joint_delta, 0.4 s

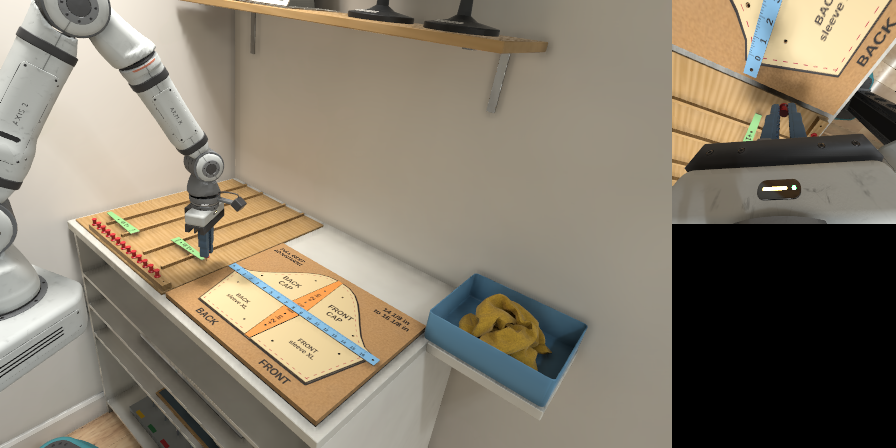R joints 30 25 126 0 30 50, 419 -206 86, -1 0 -100, -98 -18 1, 12. Torso joints 516. Base. Camera -355 -787 665, 85 28 -45, 36 -93 10

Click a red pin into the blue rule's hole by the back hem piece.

R508581378500537493488 B500500500
